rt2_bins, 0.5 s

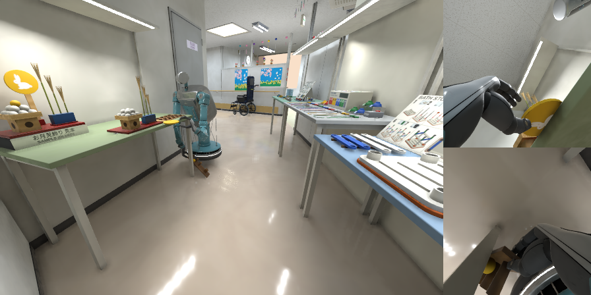R 331 85 229, -35 78 -52, 12 -51 -85, 7, tips 13 32 125, 21 53 125, 3 55 125. L 605 397 744, 72 -68 13, 8 -10 -99, 42, tips 15 -19 125, 21 -75 126, 4 -75 126. Base. Camera 1389 1541 1036, -70 -62 -37, -66 75 -1

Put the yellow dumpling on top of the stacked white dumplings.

0 128 128 128 128 128 128 255 128 128 128 128 128 128 128 128 128 100 155 111 88 156 118 144 128 128 128 128 128 128 128 128 128 128 128 128
